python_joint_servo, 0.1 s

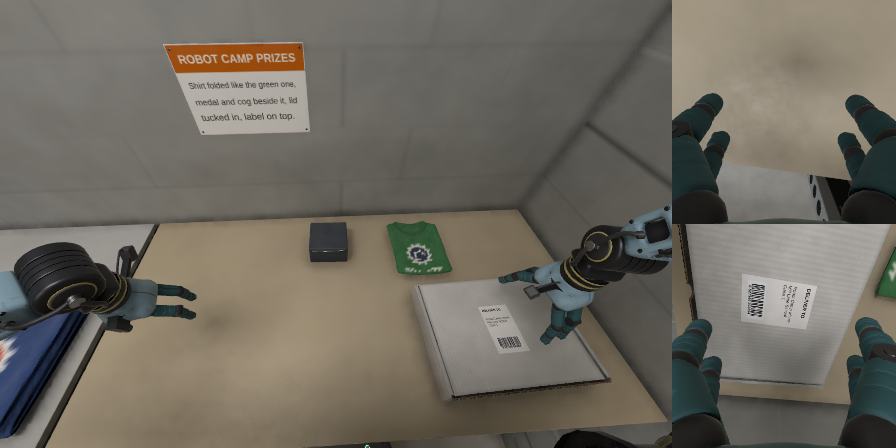R joints -31 147 -27 120 -30 16 156, 345 -430 196, 7 0 -100, 98 21 7, 112, tips 19 -66 131, 19 66 131, -19 66 131, -19 -66 131. L joints 103 95 -121 137 -114 71 -34, 358 335 222, 21 3 -98, 16 -99 0, 99, tips 19 58 131, 19 -57 132, -19 -58 131, -19 58 131. Torso joints 829. Base. Head -3 49. Camera 130 -4 726, 66 -3 -75, -5 -100 0
right.servo_j([-0.546, 2.567, -0.465, 2.096, -0.529, 0.277, 2.730])
right.gripper.move(0.112)
right.move_thumb(0.019, -0.066, 0.131)
right.move_index(0.019, 0.066, 0.131)
right.move_middle(-0.019, 0.066, 0.131)
right.move_ring(-0.019, -0.066, 0.131)
left.servo_j([1.805, 1.653, -2.110, 2.383, -1.991, 1.247, -0.602])
left.gripper.move(0.099)
left.move_thumb(0.019, 0.058, 0.131)
left.move_index(0.019, -0.057, 0.132)
left.move_middle(-0.019, -0.058, 0.131)
left.move_ring(-0.019, 0.058, 0.131)
torso.move(0.829)
base.move(0.000, 0.000, 0.000)
head.move(-0.052, 0.851)

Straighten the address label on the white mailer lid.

right.servo_j([-0.527, 2.571, -0.473, 2.100, -0.522, 0.289, 2.720])
right.move_index(0.019, 0.066, 0.132)
left.servo_j([1.818, 1.658, -2.106, 2.388, -1.979, 1.262, -0.607])
left.move_thumb(0.019, 0.057, 0.131)
left.move_index(0.019, -0.058, 0.132)
left.move_middle(-0.019, -0.057, 0.131)
torso.move(0.854)
